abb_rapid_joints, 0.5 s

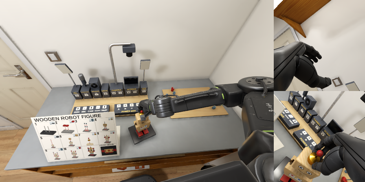R joints 76 53 -105 132 28 -63 88, 423 -114 1081, -2 11 -99, 98 19 1, 13, tips 10 23 104, 24 50 106, 6 47 103, -8 35 48, -18 35 43. L joints 143 110 -117 137 48 -39 54, 461 361 1430, 78 -19 -59, -62 -13 -77, 50, tips 13 -8 104, 17 -71 106, 3 -70 105, -11 -71 102, -23 -72 92. Torso joints 930. Base. Head -12 48. Camera 130 -17 1599, 65 -14 -74, -21 -98 0
T_ROB_R: MoveAbsJ [76.0,53.1,-105.0,131.7,27.8,-63.2,87.5], vmax, fine, tool0;
T_ROB_R: g_MoveTo 12.8;
T_ROB_R: Set_thumb [9.9,23.1,103.9];
T_ROB_R: Set_index [24.3,50.3,105.5];
T_ROB_R: Set_middle [5.5,46.8,103.4];
T_ROB_R: Set_ring [-8.2,34.8,48.0];
T_ROB_R: Set_little [-18.2,34.8,43.1];
T_ROB_L: MoveAbsJ [142.6,110.1,-116.6,136.9,47.8,-39.4,54.2], vmax, fine, tool0;
T_ROB_L: g_MoveTo 49.6;
T_ROB_L: Set_thumb [12.5,-8.1,104.3];
T_ROB_L: Set_index [17.4,-70.7,105.6];
T_ROB_L: Set_middle [3.2,-69.8,104.8];
T_ROB_L: Set_ring [-10.6,-70.7,102.2];
T_ROB_L: Set_little [-23.1,-72.0,91.7];
Set_torso [930.4];
Set_base [0.0,0.0,0.0];
Set_head [-12.4,48.0];

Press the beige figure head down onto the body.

T_ROB_R: MoveAbsJ [75.9,53.0,-105.0,131.6,27.9,-63.1,87.7], vmax, fine, tool0;
T_ROB_R: g_MoveTo 22.9;
T_ROB_R: Set_thumb [7.5,17.9,103.1];
T_ROB_R: Set_index [21.2,56.1,104.9];
T_ROB_R: Set_middle [3.4,54.9,104.1];
T_ROB_R: Set_ring [-8.3,34.2,48.7];
T_ROB_R: Set_little [-18.3,33.8,44.5];
T_ROB_L: MoveAbsJ [142.6,110.0,-116.7,136.9,47.7,-39.4,54.3], vmax, fine, tool0;
T_ROB_L: Set_thumb [12.5,-8.2,104.2];
T_ROB_L: Set_index [17.9,-70.8,105.6];
T_ROB_L: Set_middle [3.2,-70.3,105.3];
T_ROB_L: Set_ring [-10.6,-71.0,102.2];
T_ROB_L: Set_little [-23.2,-72.0,91.8];
Set_base [-0.1,0.1,0.0];
